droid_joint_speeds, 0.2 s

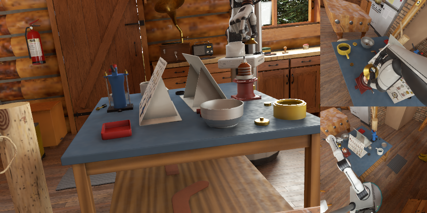R joints -25 43 54 -36 59 39, 826 317 1038, 4 21 -98, 95 -30 -2, 12, tips 24 43 155, 25 89 157, 9 63 89, -14 61 79, -31 60 72. Torso joints 478. Base. Camera 2347 702 1097, -82 -53 -23, -52 85 -11

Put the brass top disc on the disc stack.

[0.00, 0.00, 0.00, 0.00, 0.00, 0.00, 1.00, 0.000, 0.000, 0.000, 0.000, 0.000, 0.000, 0.000, 0.000, 0.000, 0.000, 0.000, 0.000, 0.000, 0.000, 0.000, 0.000, 0.092, -0.251, 0.25]
